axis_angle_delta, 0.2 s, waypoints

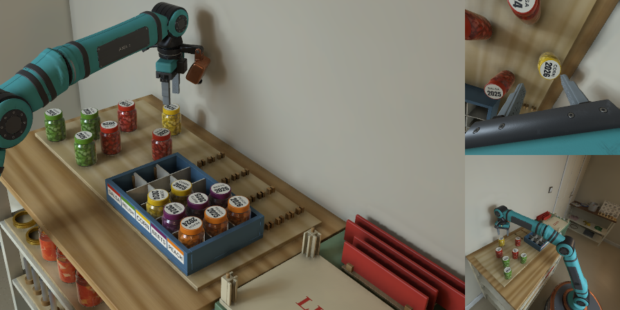R 812 442 148, 0 0 -100, 59 81 0, 68. Camera 371 -1114 946, 32 79 -53, 93 -36 3

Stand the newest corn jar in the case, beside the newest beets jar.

position: 0.4 2.2 -1.6; rotation: 0.97 -0.24 -0.06 0.3
